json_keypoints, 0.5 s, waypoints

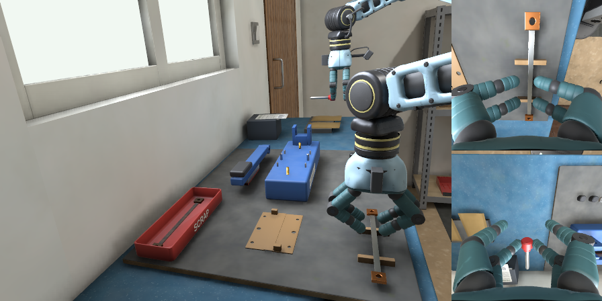R 482 -162 165, 0 0 -100, -24 97 0, 57, tips 19 -37 131, 19 37 131, -19 16 131, -19 -16 131. L 281 380 36, 2 0 -100, -97 -23 -2, 18, tips 18 17 109, 19 -17 109, -19 -17 109, -19 17 109. Base. Camera 195 865 336, 56 -77 -30, -82 -56 -10
{"right": {"points": [482.4, -162.4, 284.8, 491.6, -199.7, 164.7, 473.1, -124.7, 164.8], "thumb": [18.6, -36.9, 130.9], "index": [18.6, 36.6, 130.8], "middle": [-18.6, 15.9, 130.7], "ring": [-18.6, -15.7, 130.7]}, "left": {"points": [278.6, 379.3, 156.0, 262.4, 375.2, 35.7, 298.9, 384.0, 36.4], "thumb": [18.5, 16.8, 108.5], "index": [18.6, -17.0, 108.8], "middle": [-18.6, -16.8, 108.6], "ring": [-18.6, 16.8, 108.6]}, "base": [0.0, 0.0, 0.000]}

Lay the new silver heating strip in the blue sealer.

{"right": {"points": [482.7, -162.2, 284.7, 492.0, -199.8, 164.7, 473.3, -124.3, 164.8], "thumb": [18.6, -37.0, 130.9], "index": [18.6, 36.9, 130.8], "middle": [-18.6, -1.0, 124.1], "ring": [-18.6, 1.3, 123.5]}, "left": {"points": [273.1, 381.0, 131.3, 254.9, 377.2, 11.3, 291.4, 385.9, 11.3], "index": [18.6, -17.0, 108.7], "middle": [-18.6, -16.9, 108.6], "ring": [-18.6, 16.9, 108.5]}, "base": [-0.2, 0.0, 0.000]}
